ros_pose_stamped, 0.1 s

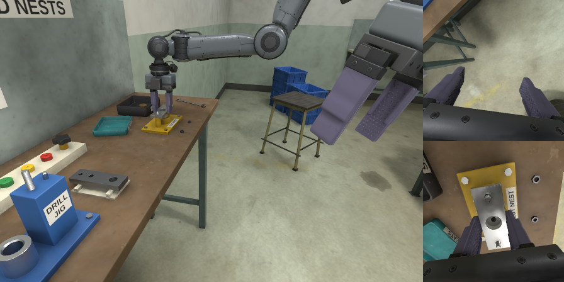R 420 -535 63, 3 4 -100, -73 69 0, 42. L 426 129 250, 21 -22 -95, -98 -2 -21, 94. Camera 703 264 364, -47 -76 -46, -86 52 2
right_pose: {position: {x: 0.4202, y: -0.5353, z: 0.0632}, orientation: {x: -0.397, y: 0.918, z: 0.010, w: 0.020}}
right_gripper: {position: 0.0418}
left_pose: {position: {x: 0.4255, y: 0.1288, z: 0.2497}, orientation: {x: 0.697, y: -0.700, z: 0.155, w: 0.002}}
left_gripper: {position: 0.0940}

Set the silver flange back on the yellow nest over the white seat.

right_pose: {position: {x: 0.4206, y: -0.5353, z: 0.0603}, orientation: {x: -0.396, y: 0.918, z: 0.011, w: 0.020}}
right_gripper: {position: 0.0538}
left_pose: {position: {x: 0.4257, y: 0.1285, z: 0.2498}, orientation: {x: 0.697, y: -0.700, z: 0.155, w: 0.002}}
